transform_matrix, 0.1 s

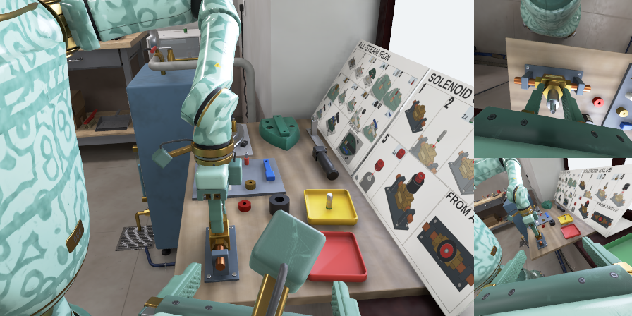R 434 -249 236, 17 92 -36, 98 -20 -4, 110. L 377 71 78, -1 0 -100, 7 100 0, 35. Camera 421 -467 465, -1 90 -45, 100 -1 -5
right matrix: 0.107 0.979 0.172 0.434 0.348 -0.199 0.916 -0.249 0.931 -0.038 -0.363 0.236; gripper: 0.110
left matrix: -0.998 0.066 -0.007 0.377 0.066 0.998 -0.004 0.071 0.007 -0.004 -1.000 0.078; gripper: 0.035

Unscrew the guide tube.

right matrix: 0.106 0.979 0.173 0.434 0.349 -0.199 0.916 -0.249 0.931 -0.037 -0.363 0.236
left matrix: -0.915 -0.403 -0.013 0.376 -0.403 0.915 -0.005 0.071 0.014 0.001 -1.000 0.078; gripper: 0.025
